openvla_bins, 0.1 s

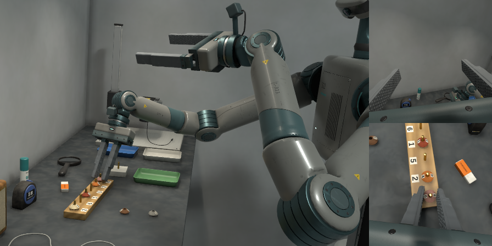R -268 168 1326, -27 93 -27, -92 -17 35, 26. L -59 -174 970, -86 -12 50, 49 -45 74, 128. Camera 523, 9 -97 -22

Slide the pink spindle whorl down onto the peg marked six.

128 127 128 128 128 128 45 128 128 128 128 128 128 255
